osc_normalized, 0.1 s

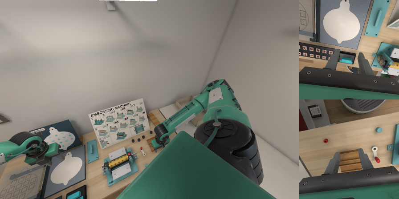R 302 -330 112, 0 0 -100, 31 95 0, 47. L 610 159 224, 1 0 -100, -29 -96 0, 47. Base. Camera 117 -59 843, 54 -52 -66, -69 -73 0

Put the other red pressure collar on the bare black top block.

[-0.065, -0.101, -0.060, 0.003, 0.001, 0.008, 0.15, 0.000, 0.000, 0.000, 0.000, 0.000, 0.000, 0.15, 0.000, 0.000, 0.000]
